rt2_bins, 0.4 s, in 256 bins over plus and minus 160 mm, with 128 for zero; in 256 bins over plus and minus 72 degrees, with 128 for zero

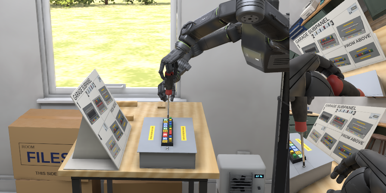R 511 9 114, -3 59 -80, 94 28 17, 18, tips 13 24 104, 20 54 105, 5 55 105, -8 34 56, -18 33 50. L 537 141 245, 0 0 -100, -97 -25 0, 26, tips 12 -20 104, 20 -58 105, 5 -59 105, -8 -36 47, -18 -35 43. Base. Camera 861 1698 619, -14 -95 -27, -99 15 -1

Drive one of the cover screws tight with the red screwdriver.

0 128 128 128 128 128 128 198 128 128 128 128 128 128 128 128 128 128 128 128 128 128 128 131 129 128 128 127 81 220 128 128 128 128 128 128 128 128 128 128 128 128 128 128 128 128 128 128
